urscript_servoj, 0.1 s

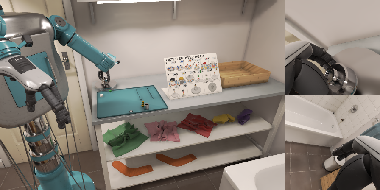R joints 66 32 -34 107 43 -109 39, 524 -216 1229, 0 0 -100, 100 0 0, 96, tips 15 -12 123, 21 106 124, 4 106 125. L joints 41 28 124 80 -77 -58 59, -61 666 864, 1 1 -100, 99 -12 1, 64, tips 15 -7 124, 24 -86 126, 7 -86 126. Torso joints 432. Base. Camera 898 -427 1465, -43 77 -47, 88 48 -3
servoj([1.1567, 0.5622, -0.5862, 1.8598, 0.7489, -1.8951, 0.6877]) # right
rq_move(0) # right
set_thumb([0.015, -0.012, 0.123]) # right
set_index([0.021, 0.106, 0.124]) # right
set_middle([0.004, 0.106, 0.125]) # right
servoj([0.7080, 0.4912, 2.1604, 1.3962, -1.3492, -1.0182, 1.0238]) # left
rq_move(86) # left
set_thumb([0.015, -0.007, 0.124]) # left
set_index([0.024, -0.086, 0.126]) # left
set_middle([0.007, -0.086, 0.126]) # left
set_torso([0.432])
set_base([0.000, 0.000, 0.0000])

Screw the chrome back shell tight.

servoj([1.1566, 0.5625, -0.5861, 1.8588, 0.7490, -1.8945, 0.6870]) # right
servoj([0.7041, 0.5318, 2.1560, 1.3214, -1.4406, -1.0885, 1.1991]) # left
rq_move(104) # left
set_thumb([0.015, -0.013, 0.124]) # left
set_index([0.024, -0.081, 0.125]) # left
set_middle([0.007, -0.081, 0.126]) # left
